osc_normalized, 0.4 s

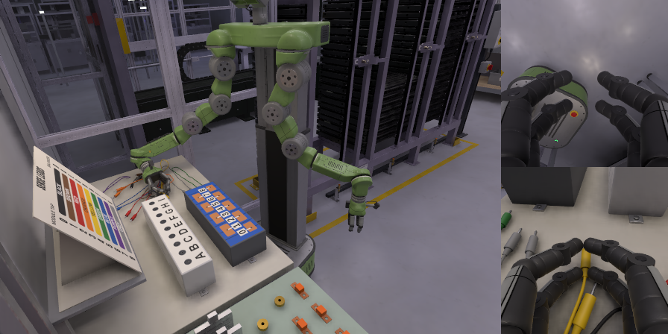R 498 -226 847, 14 90 -42, 99 -15 0, 0, tips 18 -9 146, 18 7 146, -18 11 146, -18 -10 146. L 10 487 667, 0 0 -100, 89 46 0, 26, tips 18 21 147, 18 -21 147, -18 -21 147, -18 21 147. Base. Camera 1078 839 1586, -65 -58 -49, -64 76 -6

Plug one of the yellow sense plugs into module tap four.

[0.000, 0.000, 0.000, 0.000, 0.000, 0.000, 0.82, 0.000, -0.014, 0.000, 0.000, 0.020, 0.000, 0.000, 0.027, 0.007, 0.000, -0.027, 0.004, 0.000, 0.000, 0.000, 0.000, 0.000, 0.000, 0.59, 0.000, 0.000, 0.000, 0.000, 0.000, 0.000, 0.000, 0.000, 0.000, 0.000, 0.000, 0.000, 0.000, 0.000, 0.000]
